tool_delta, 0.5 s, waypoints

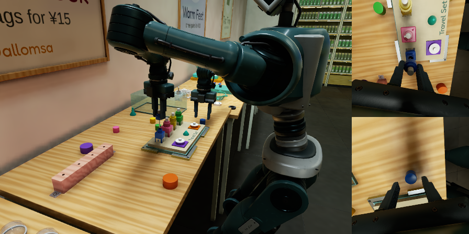R 130 388 1017, -1 100 0, 92 1 -38, 51. L -59 298 791, 1 100 0, 75 -1 -66, 27. Base. Camera 1283, 0 36 93, 100 -1 0

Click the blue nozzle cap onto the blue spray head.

R507503523500500500490 L499502521500500483494
